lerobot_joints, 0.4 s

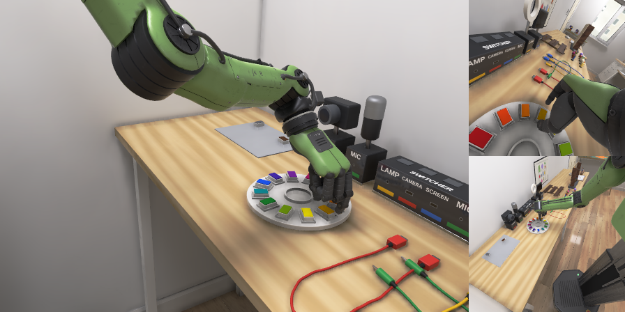R joints -1 37 75 -86 115, 344 -548 894, 9 -7 -99, -45 -89 2, 23, tips 15 20 124, 15 74 125, 7 44 74, -10 40 66. Torso joints 897. Base. Camera -266 -694 1245, 79 45 -41, 51 -86 3
{"j1.pos": -1.1, "j2.pos": 37.0, "j3.pos": 75.5, "j4.pos": -86.1, "j5.pos": 115.3, "grip.pos": 24, "thumb_x.pos": 15.0, "thumb_y.pos": 20.5, "thumb_z.pos": 124.2, "index_x.pos": 14.8, "index_y.pos": 73.5, "index_z.pos": 125.5, "middle_x.pos": 6.7, "middle_y.pos": 43.7, "middle_z.pos": 74.3, "ring_x.pos": -9.8, "ring_y.pos": 40.2, "ring_z.pos": 65.8, "t1.pos": 897.4, "forward.pos": 0.0, "left.pos": 0.0, "turn_left.pos": 0.0}

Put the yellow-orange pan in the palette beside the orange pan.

{"j1.pos": -4.1, "j2.pos": 39.6, "j3.pos": 88.4, "j4.pos": -98.3, "j5.pos": 117.2, "grip.pos": 66, "thumb_x.pos": 14.9, "thumb_y.pos": -8.5, "thumb_z.pos": 123.9, "index_x.pos": 14.7, "index_y.pos": 102.4, "index_z.pos": 124.7, "middle_x.pos": 6.6, "middle_y.pos": 43.8, "middle_z.pos": 74.5, "ring_x.pos": -9.9, "ring_y.pos": 40.5, "ring_z.pos": 65.7, "t1.pos": 897.4, "forward.pos": 0.0, "left.pos": 0.0, "turn_left.pos": 0.0}
